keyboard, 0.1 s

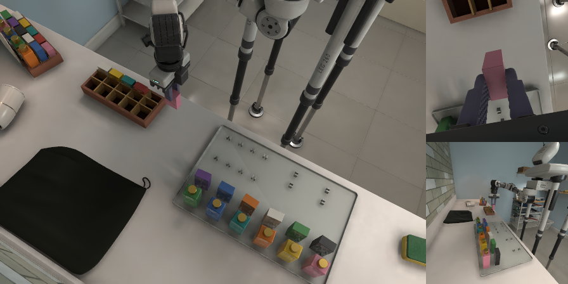R -72 737 536, 0 100 -1, 53 1 85, 21. Base. Camera 901, 5 89 46, 100 -5 0

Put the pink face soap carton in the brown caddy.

> a17 r2 w16 x21
